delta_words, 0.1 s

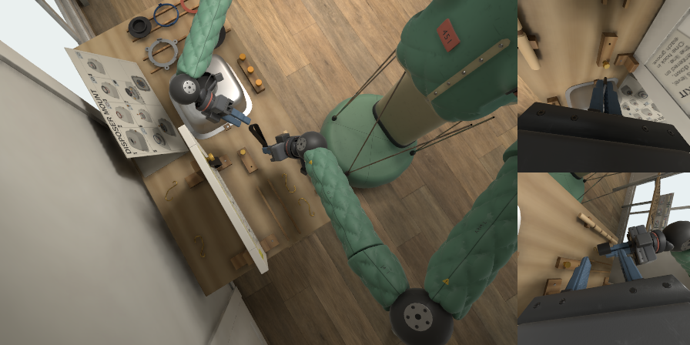R -65 1060 335, 77 57 -29, 56 -82 -12, 50. L 19 1120 257, -60 79 14, -74 -48 -46, 4. Base. Camera 1261, -1 99 16, 100 1 0

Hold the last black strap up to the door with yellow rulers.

R right 0 L right 0 close 4 B500500500
